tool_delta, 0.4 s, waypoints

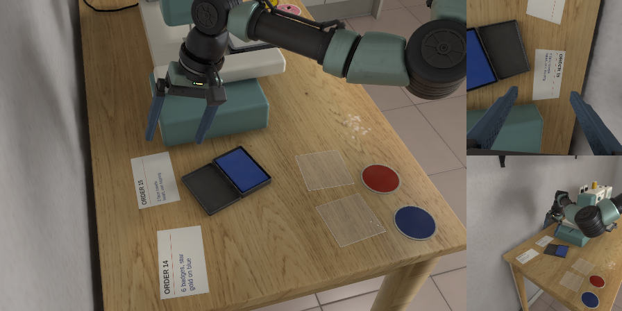R -104 572 576, -33 94 -9, -91 -34 -25, 80. Camera 678, 0 74 68, 100 0 0

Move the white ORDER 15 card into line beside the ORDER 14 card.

done
